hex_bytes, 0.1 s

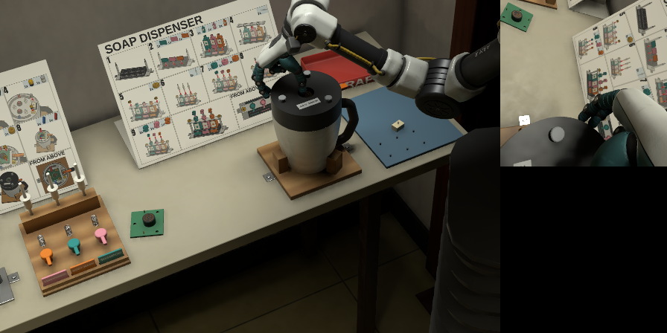R -12 1137 1393, 21 97 -6, -94 22 26, 67, tips 15 7 125, 24 88 126, 6 89 125, -10 40 66, -21 39 59. Base. Camera 2150, -5 70 71, 100 7 0

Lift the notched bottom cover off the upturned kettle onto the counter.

8007FF8128008008005508007928058008238007FD817800800800800800800800800800800
